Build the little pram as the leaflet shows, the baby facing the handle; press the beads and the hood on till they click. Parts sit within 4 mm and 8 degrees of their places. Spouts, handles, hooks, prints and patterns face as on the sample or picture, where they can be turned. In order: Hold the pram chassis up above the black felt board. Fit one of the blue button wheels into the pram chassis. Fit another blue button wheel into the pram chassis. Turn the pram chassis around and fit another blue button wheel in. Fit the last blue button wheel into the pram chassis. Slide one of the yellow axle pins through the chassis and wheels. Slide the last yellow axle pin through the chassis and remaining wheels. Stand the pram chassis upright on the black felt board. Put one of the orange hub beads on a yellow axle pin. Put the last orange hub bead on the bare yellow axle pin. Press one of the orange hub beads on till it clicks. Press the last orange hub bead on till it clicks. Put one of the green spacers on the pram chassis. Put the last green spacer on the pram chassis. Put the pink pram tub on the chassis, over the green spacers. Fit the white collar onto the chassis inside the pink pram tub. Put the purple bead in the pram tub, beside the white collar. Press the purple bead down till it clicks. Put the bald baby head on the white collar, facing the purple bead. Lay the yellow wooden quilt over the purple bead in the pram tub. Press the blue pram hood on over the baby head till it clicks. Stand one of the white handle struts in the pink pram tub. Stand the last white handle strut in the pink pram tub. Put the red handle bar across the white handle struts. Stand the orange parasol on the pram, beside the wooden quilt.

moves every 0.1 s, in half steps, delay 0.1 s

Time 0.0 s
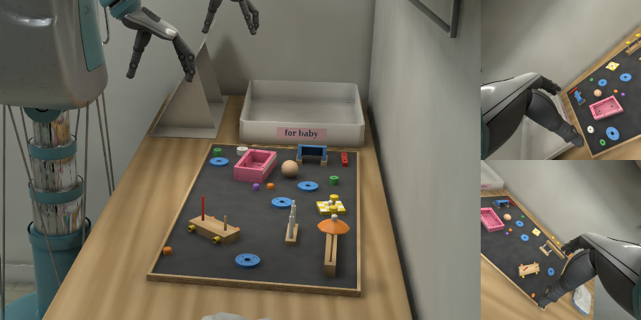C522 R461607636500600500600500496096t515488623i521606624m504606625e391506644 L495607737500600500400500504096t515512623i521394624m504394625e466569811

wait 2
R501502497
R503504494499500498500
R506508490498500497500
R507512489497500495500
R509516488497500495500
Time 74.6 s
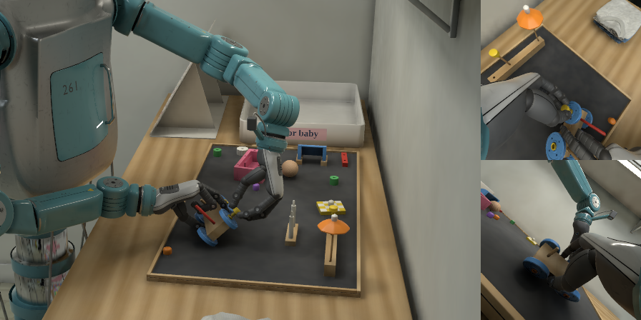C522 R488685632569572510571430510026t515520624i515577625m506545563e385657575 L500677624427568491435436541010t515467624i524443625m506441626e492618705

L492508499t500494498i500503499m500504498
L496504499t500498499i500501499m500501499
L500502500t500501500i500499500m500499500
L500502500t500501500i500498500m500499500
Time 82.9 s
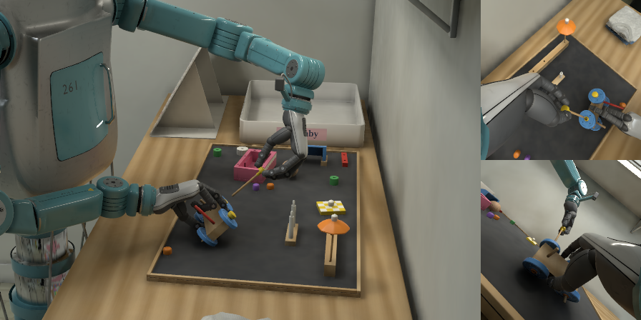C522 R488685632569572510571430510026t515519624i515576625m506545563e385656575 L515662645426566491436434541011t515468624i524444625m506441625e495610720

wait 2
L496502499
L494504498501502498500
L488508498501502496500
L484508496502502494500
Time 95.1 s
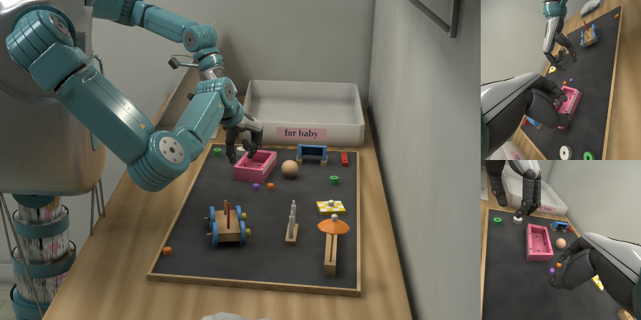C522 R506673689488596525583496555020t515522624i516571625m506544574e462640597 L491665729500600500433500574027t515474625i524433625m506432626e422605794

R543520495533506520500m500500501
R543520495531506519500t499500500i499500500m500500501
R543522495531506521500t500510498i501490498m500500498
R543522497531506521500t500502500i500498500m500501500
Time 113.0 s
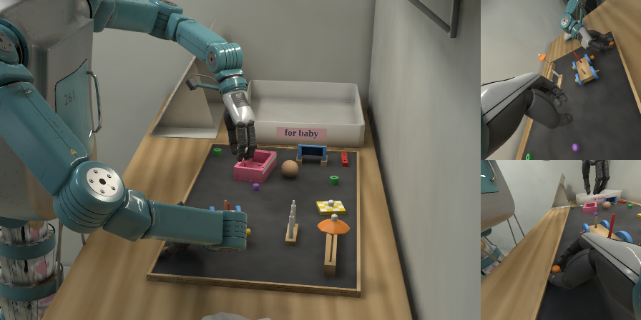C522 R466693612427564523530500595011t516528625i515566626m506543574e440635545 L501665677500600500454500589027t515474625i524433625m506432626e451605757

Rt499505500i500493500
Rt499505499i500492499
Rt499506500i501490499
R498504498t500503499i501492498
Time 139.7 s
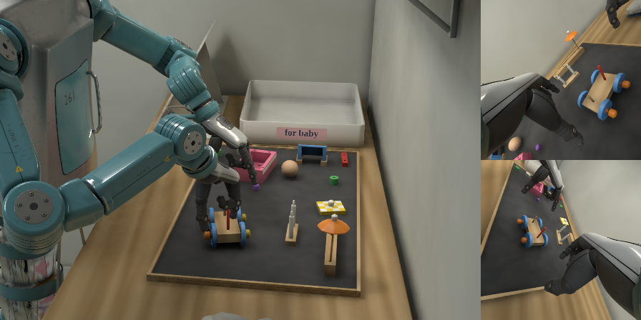C522 R492665590500600500570500572039t515510624i515584626m506544574e421636529 L496670652500600495404501528069t515510624i516396624m506457574e460627734

R500500498 L489514467498464502500
L489520467498464502500
L491532469498470500500e499528444
L493546475500478500500
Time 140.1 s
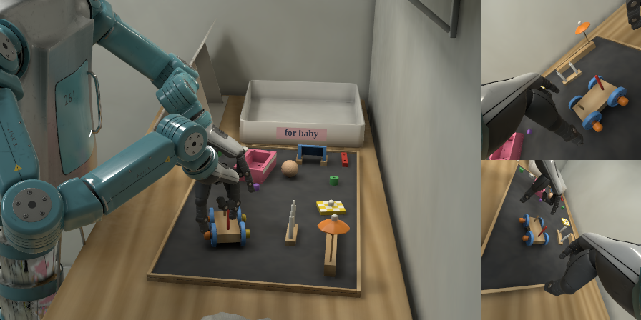C522 R491665589500600500568500573039t515509624i515584626m506544574e421635528 L493674644500600493400500498069t515510624i516396624m506457574e461636718

L496546484500486500500
L497534494
L500518498
L500508500
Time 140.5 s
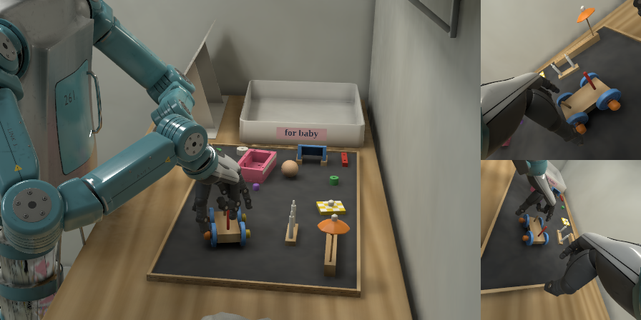C522 R491665589500600500568500573039t515509624i515584626m506544574e421635528 L492682641501600494401500489069t515510624i516396624m506457574e459639715

hold
L500500500
hold
hold
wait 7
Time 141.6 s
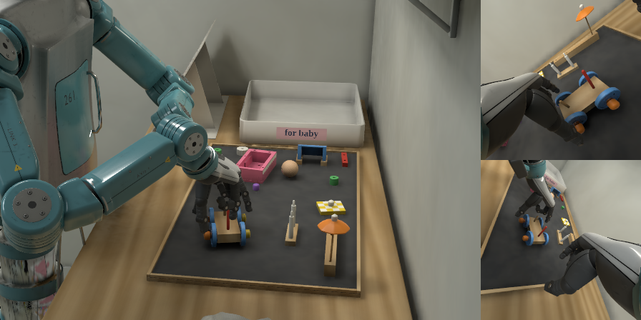C522 R491665589500600500568500573039t515509624i515584626m506544574e421635528 L492683641501600493401500489069t515510624i516396624m506457574e459640715

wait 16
L500506500t500499500
L500512500t500502499i500498499
L500518498
L502520496i500498500
L502518498
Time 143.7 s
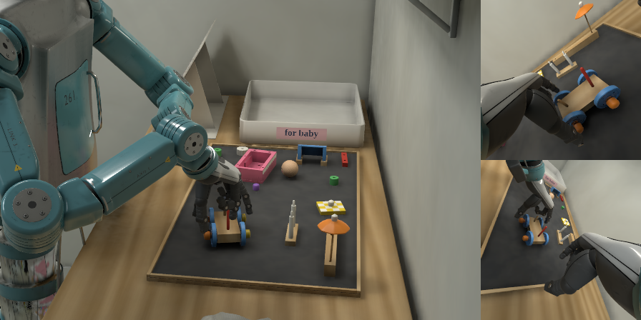C522 R491665589500600500568500573039t515509624i515584626m506544574e421635528 L492686641501600493401500489071t515511623i516395623m506457574e458641714

L502514500
hold
L500502498
hold
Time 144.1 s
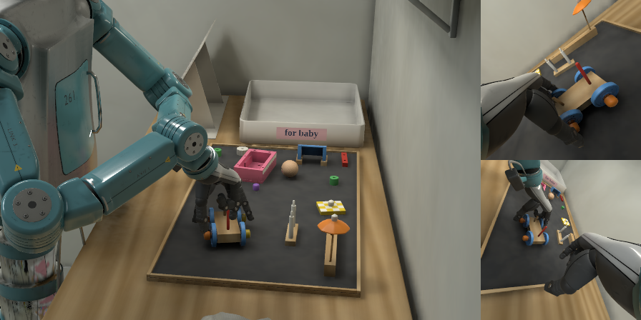C522 R491665589500600500568500573039t515509624i515584626m506544574e421635528 L493689641501600493401500489072t515512623i516394624m506457574e458641714

Lt500489502i500505502
hold
hold
Lt500496501
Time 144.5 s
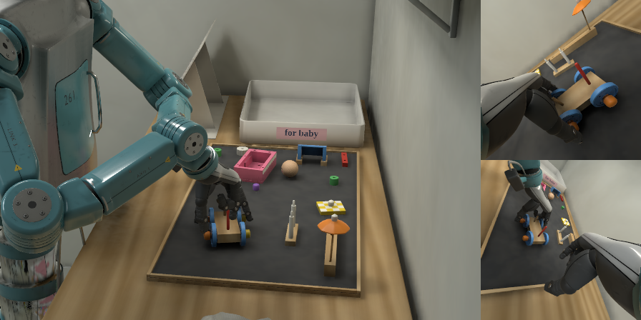C522 R491665589500600500568500573039t515509624i515584626m506544574e421635528 L493689640501600493401500489066t515507624i516396624m506457574e458641714

Lt500492502i500509503m500500497
Lt500487502i500513503
Lt500486502i500513503m500500497
Lt500484501i500513503m500500497
Lt500485502m500500497
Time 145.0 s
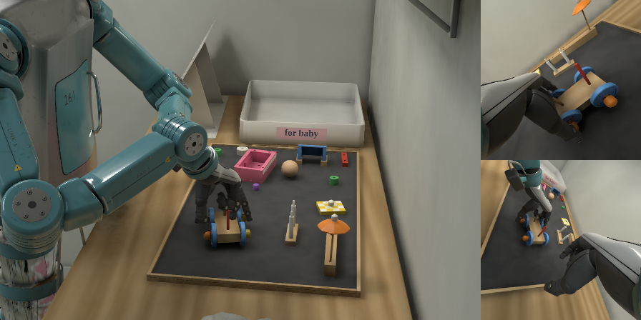C522 R491665589500600500568500573039t515509624i515584626m506544574e421635528 L493688640501600493401500489064t515506624i516397625m506457571e458641714

Lm500500497
Lm500500497
Lm500500497
Lm500500497
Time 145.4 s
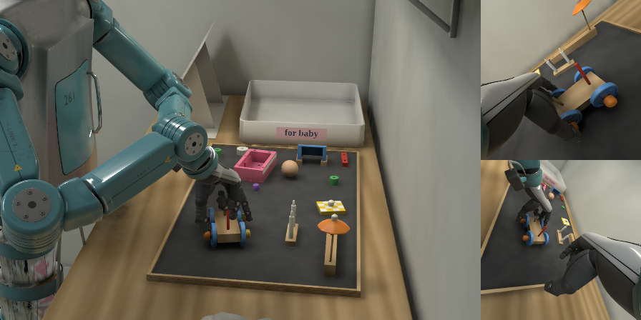C522 R491665589500600500568500573039t515509624i515584626m506544574e421635528 L493688640501600493401500489064t515506624i516397625m506456567e458641714

Lm500500497
Lm500499498
Lm500499498
hold
Lm500499499
hold
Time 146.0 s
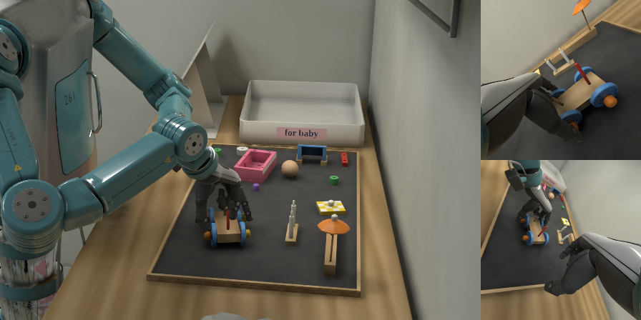C522 R491665589500600500568500573039t515509624i515584626m506544574e421635528 L493688640501600493401500489065t515506624i516397625m506455563e458641714

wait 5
Lt501486501
hold
hold
Lt501486502
hold
hold
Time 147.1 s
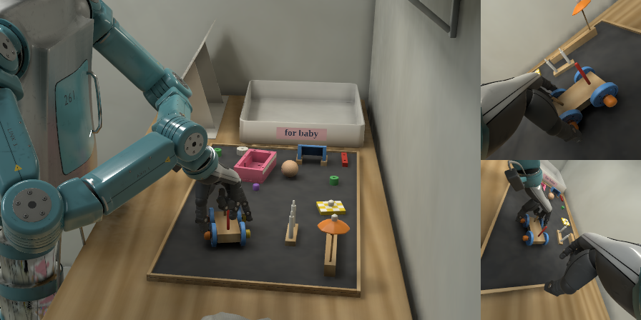C522 R491665589500600500568500573039t515509624i515584626m506544574e421635528 L493688640501600493401500489065t515505624i516397625m506455563e458641714

hold
hold
Lt500486502
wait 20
Li500514503
Lt500484502i500516504
Lt501477501i500523504
Lt501476501i500524504
Lt500475501i500524504
